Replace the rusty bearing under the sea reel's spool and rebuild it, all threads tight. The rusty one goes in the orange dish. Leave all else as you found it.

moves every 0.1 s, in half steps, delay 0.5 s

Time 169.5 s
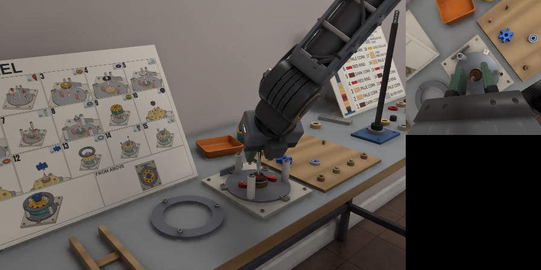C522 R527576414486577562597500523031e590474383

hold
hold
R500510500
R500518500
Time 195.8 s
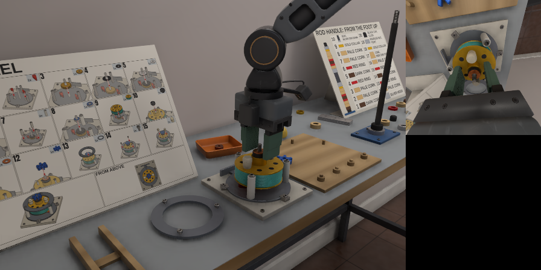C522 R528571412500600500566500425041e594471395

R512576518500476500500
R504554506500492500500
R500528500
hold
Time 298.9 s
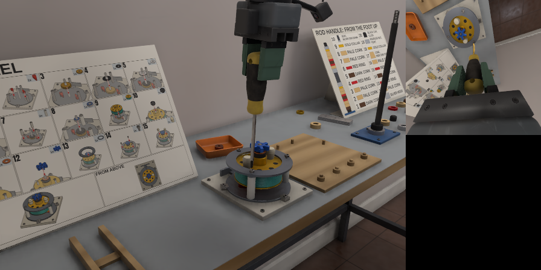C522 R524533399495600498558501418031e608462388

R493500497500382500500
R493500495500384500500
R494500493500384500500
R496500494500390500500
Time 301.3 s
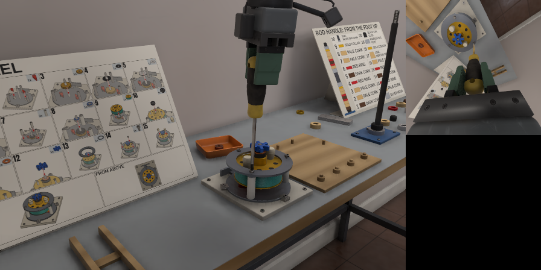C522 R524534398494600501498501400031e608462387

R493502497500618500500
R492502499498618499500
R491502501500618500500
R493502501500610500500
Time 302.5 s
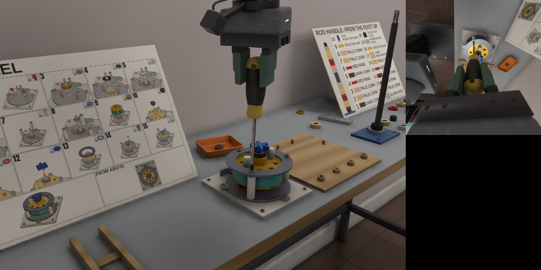C522 R521534396504600504415501552031e601465387

R507492499500404500500
R509496499502386501500
R508498501502384501500
R507500503500384500500
R507500505500382500500
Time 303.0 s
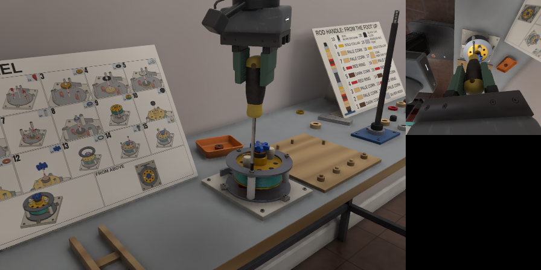C522 R521534396503600504412501547031e602465387

R506500507500382500500
R505498509500384500500
R503500508502384501500
R501500507502382501500
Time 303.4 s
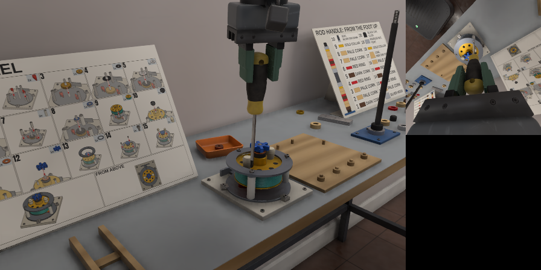C522 R523533396498600506409501459031e606462386

R499500508503382499500
R496500509500384500500
R495500507500384500500
R494500504502382501500
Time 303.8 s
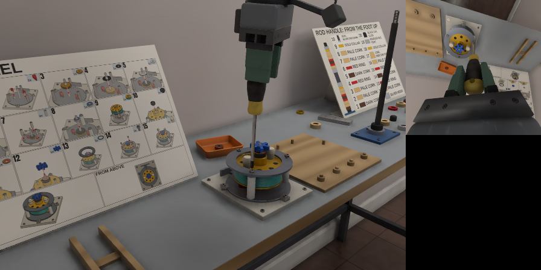C522 R524533398495600502463500407031e608462387

R494500504502382501500
R492500503500384500500
R493500501500384500500
R492500499500382500500
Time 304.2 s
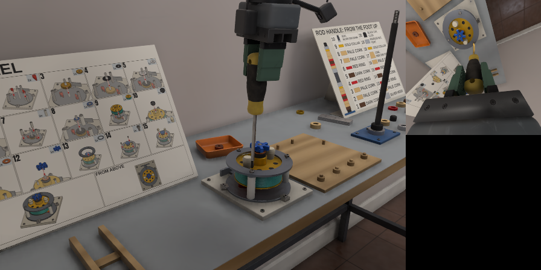C522 R524533400495600497558500418031e607462389

R493500497500382500500
R493500497499384502500
R493498495501384503500
R496500494502390501500
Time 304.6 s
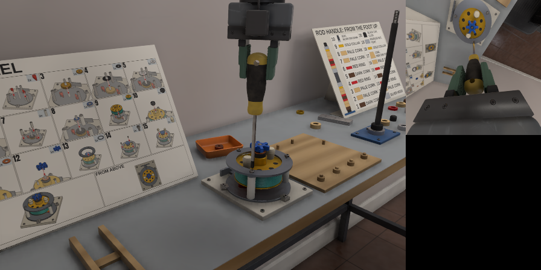C522 R522533400499600494600501493031e604464389

R498506495500432500500
R501512498500484500500
R503508503500546500500
R504504506500594500500
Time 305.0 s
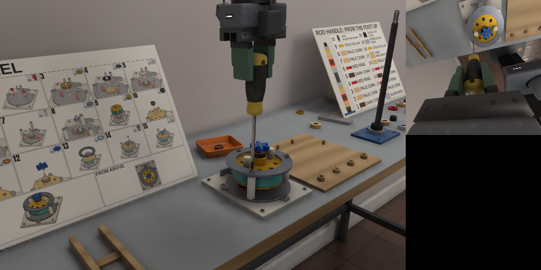C522 R520533400504600495569501573031e600466389

R506502507498614499500
R507502505500618500500
R507502503500618500500
R507502503498618499500
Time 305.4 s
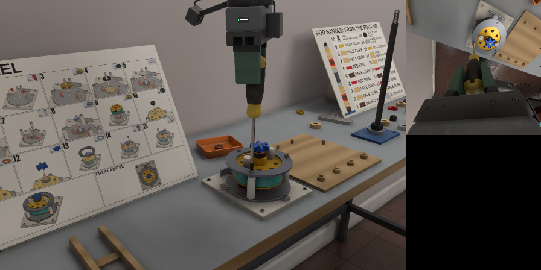C522 R520535399505600497540501592031e600466389

R508502501498620499500
R507502499500618500500
R506502496500618500500
R504502495498618499500
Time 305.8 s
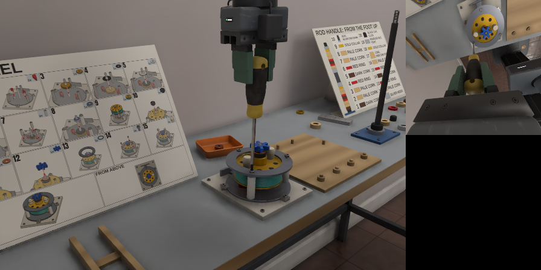C522 R522535400501600495595501531031e603464389

R504502495498618499500
R503502493500618500500
R501502492500618500500
R499502491500618500500
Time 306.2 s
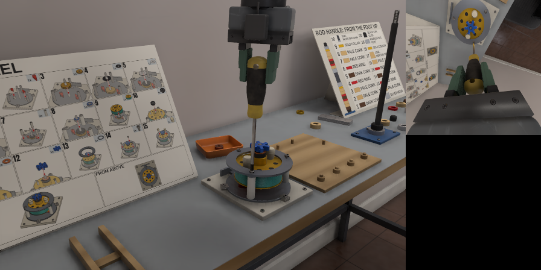C522 R523535400496600496584501445031e606462389

R497502492500618500500
R496502494500618500500
R495502496498618499500
R493502497500620500500
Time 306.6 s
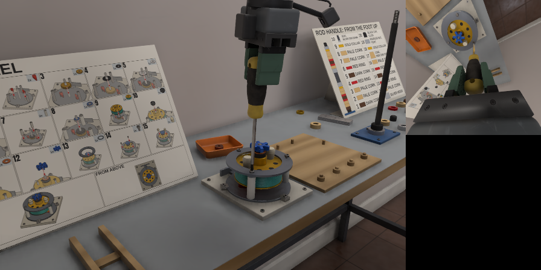C522 R524535398494600500509501400031e608462387

R493502497500620500500
R492502499500618500500
R493502501500618500500
R493502501500610500500
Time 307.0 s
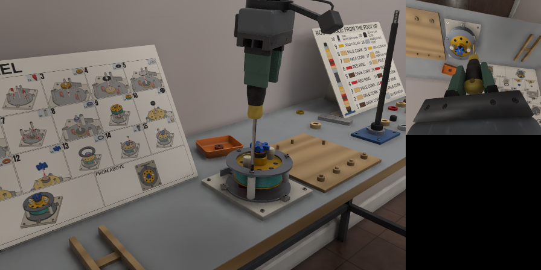C522 R524535397497600505428501430031e606462386

R495502502500568500500
R497502501500524500500
hold
hold
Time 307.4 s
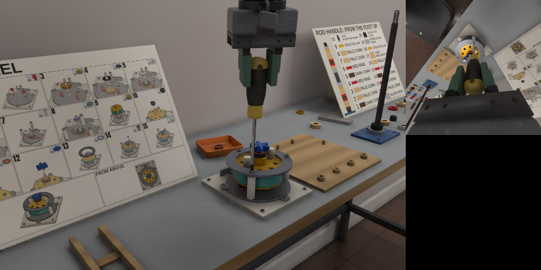C522 R522535396501600505400501502031e603464386

R500496500500494500500
R502490501500480500500
R504488500500442500500
R507492499500404500500
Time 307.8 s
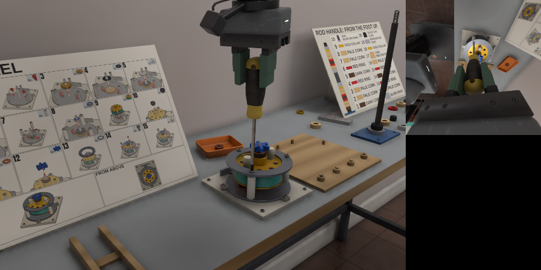C522 R521535396504600504415501552031e601465387

R509498499502386501500
R508498501502384501500
R507498503500384500500
R507500505500382500500
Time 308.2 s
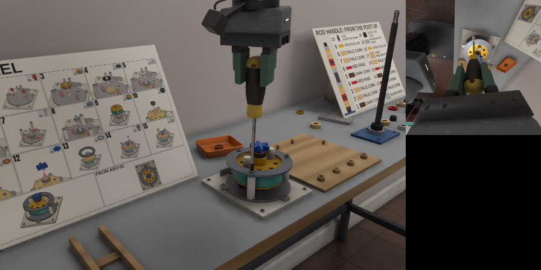C522 R521533396503600505409501542031e602465387

R506500507500382500500
R503500508500384500500
R503498508502384501500
R501498507502382501500
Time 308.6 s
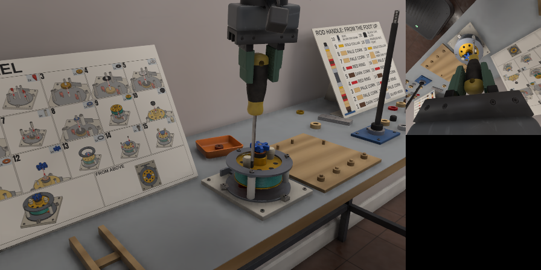C522 R523533396499600506405501470031e605463386

R499500508503382499500
R496502509501382498500
R495500507500384500500
R496498505499384502500
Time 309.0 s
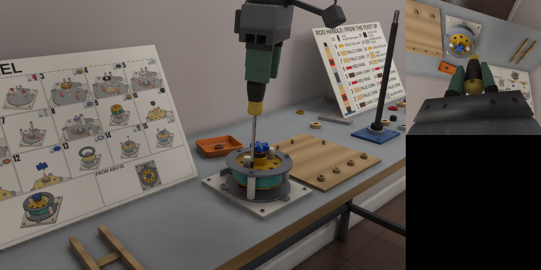C522 R524533398495600502473500404031e608461387

R494500504502382501500
R492500503502382501500
R491500501500384500500
R491500501500384500500
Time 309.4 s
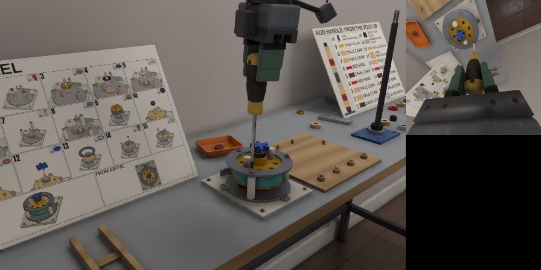C522 R524533399495600498549501413031e607462388

R493500497500382500500
R495500496500382500500
R496500494501384503500
R496500494499392502500
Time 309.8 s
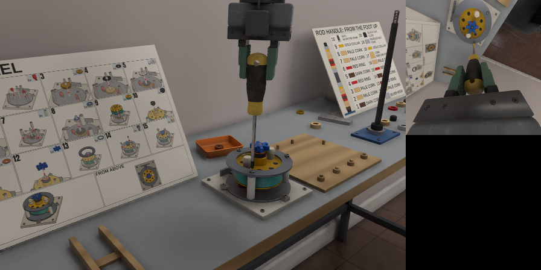C522 R522533400499600495600501493031e603464389

R497506497500432500500
R498512499500484500500
R501508503500544500500
R504504506500590500500
